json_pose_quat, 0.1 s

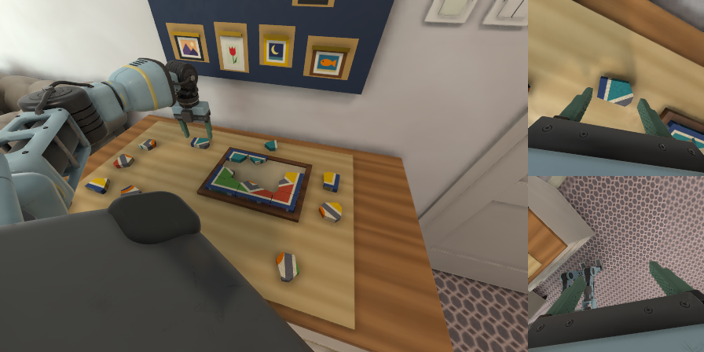R 376 -446 333, 0 0 -100, 0 -100 0, 110. L 492 659 54, 1 0 -100, 58 -81 0, 78. Base. Head 43 46. Camera 196 55 478, 51 48 -71, 68 -73 0
{"right": {"position": [0.376, -0.446, 0.333], "rotation": [0.000, 1.000, 0.000, 0.001], "gripper": 0.110}, "left": {"position": [0.492, 0.659, 0.054], "rotation": [0.001, 0.952, 0.307, 0.005], "gripper": 0.078}, "base": [0.000, 0.000, 0.000], "head": [0.749, 0.796]}

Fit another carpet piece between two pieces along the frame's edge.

{"left": {"position": [0.492, 0.659, 0.050], "rotation": [0.000, 0.951, 0.308, 0.005]}}
